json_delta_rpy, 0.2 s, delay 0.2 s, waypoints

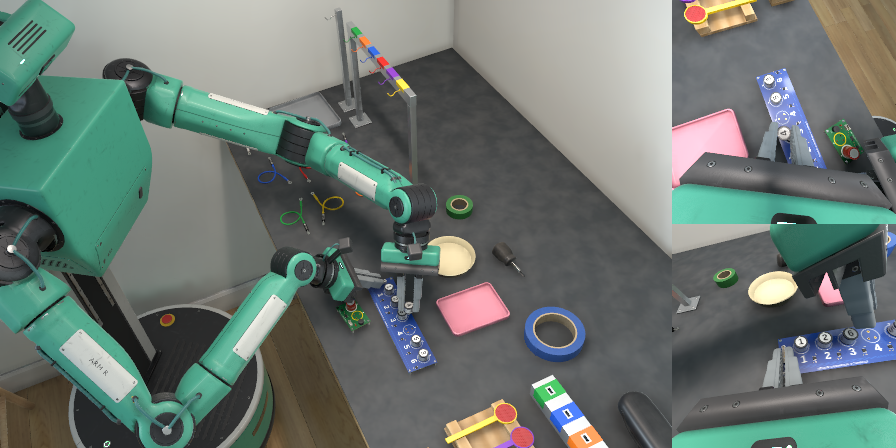R 655 44 28, 66 42 -62, 54 -84 0, 4. L 740 -28 59, 3 -51 -86, -100 -5 0, 18. Camera 898 -802 1146, -24 65 -73, 97 24 -11

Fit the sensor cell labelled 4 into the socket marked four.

{"right": {"position": {"x": 0.5, "y": 0.3, "z": 0.1}, "rotation": {"roll": 0.1, "pitch": -0.1, "yaw": -0.5}, "grip": 0.00}, "left": {"position": {"x": 1.4, "y": -6.0, "z": 0.0}, "rotation": {"roll": 0.2, "pitch": -0.5, "yaw": -0.5}, "grip": 0.00}}
